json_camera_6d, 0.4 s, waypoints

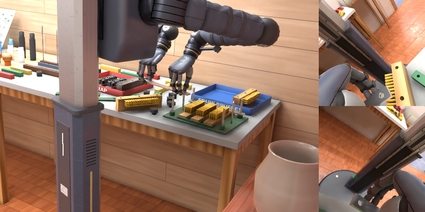R 85 -59 1506, -5 94 33, -69 20 -70, 17, tips 15 30 124, 24 62 125, 6 62 125, -10 40 59, -21 40 53. L -51 -107 1623, -6 94 33, 68 -20 70, 17, tips 15 -32 124, 24 -64 125, 6 -64 125, -10 -40 58, -21 -40 52. Base. Camera 561, 6 -94 -32
{"right": {"position": [0.085, -0.059, 1.506], "rotation": [0.725, 0.264, -0.637, -0.687, 0.205, -0.697], "gripper": 0.017, "thumb": [0.015, 0.030, 0.124], "index": [0.024, 0.062, 0.125], "middle": [0.006, 0.062, 0.125], "ring": [-0.010, 0.040, 0.059], "little": [-0.021, 0.040, 0.053]}, "left": {"position": [-0.051, -0.107, 1.623], "rotation": [-0.729, -0.267, 0.630, 0.682, -0.198, 0.704], "gripper": 0.017, "thumb": [0.015, -0.032, 0.124], "index": [0.024, -0.064, 0.125], "middle": [0.006, -0.064, 0.125], "ring": [-0.010, -0.040, 0.058], "little": [-0.021, -0.040, 0.052]}, "base": [0.000, 0.000, 0.000]}

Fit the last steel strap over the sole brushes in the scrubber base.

{"right": {"position": [0.191, -0.052, 1.460], "rotation": [0.798, 0.234, -0.556, -0.601, 0.227, -0.767], "gripper": 0.002, "thumb": [0.017, 0.049, 0.117], "index": [0.022, 0.050, 0.122], "middle": [0.006, 0.054, 0.121], "ring": [-0.010, 0.042, 0.057], "little": [-0.021, 0.041, 0.051]}, "left": {"position": [0.042, -0.096, 1.563], "rotation": [-0.798, -0.233, 0.555, 0.600, -0.225, 0.768], "gripper": 0.002, "thumb": [0.017, -0.049, 0.118], "index": [0.023, -0.054, 0.122], "middle": [0.006, -0.056, 0.122], "ring": [-0.010, -0.041, 0.057], "little": [-0.021, -0.040, 0.052]}, "base": [0.000, 0.000, 0.000]}
